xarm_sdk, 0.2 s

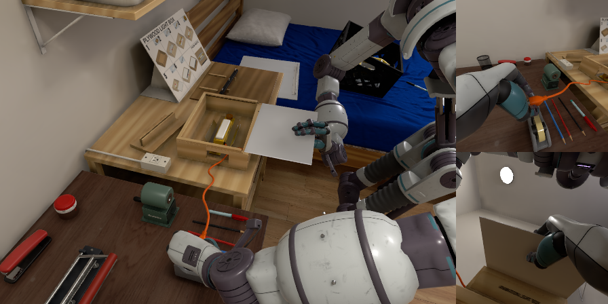R 374 120 87, 89 41 20, -23 1 97, 0, tips 22 47 153, 34 67 154, 8 64 155. L 543 663 92, 7 -53 -84, -100 -4 -6, 10, tips 22 -35 153, 24 -75 155, 9 -56 78. Base. Camera 379 1039 764, 20 -72 -66, -95 -30 4
right.set_servo_cartesian([374.4, 120.3, 86.8, 78.3, 6.1, 113.6])
right.set_gripper_position(0)
right.move_thumb(21.7, 47.0, 152.7)
right.move_index(33.9, 66.7, 154.2)
right.move_middle(8.2, 63.6, 154.7)
left.set_servo_cartesian([542.6, 663.0, 92.2, -175.9, -32.2, -90.0])
left.set_gripper_position(71)
left.move_thumb(22.0, -35.2, 152.9)
left.move_index(24.4, -75.4, 155.1)
left.move_middle(8.8, -55.7, 78.2)
base.move(0.0, 0.0, 0.0)

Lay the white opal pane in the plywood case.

right.set_servo_cartesian([379.4, 124.2, 86.8, 77.8, 5.8, 112.2])
right.move_thumb(22.1, 77.0, 139.7)
right.move_index(31.0, 53.7, 148.6)
right.move_middle(7.0, 46.6, 144.6)
left.set_servo_cartesian([542.4, 663.4, 92.6, -175.9, -32.2, -90.1])
left.set_gripper_position(0)
left.move_thumb(24.8, -58.2, 145.9)
left.move_index(27.7, -53.0, 147.1)
left.move_middle(8.8, -55.2, 78.8)
base.move(0.0, -0.1, 0.0)
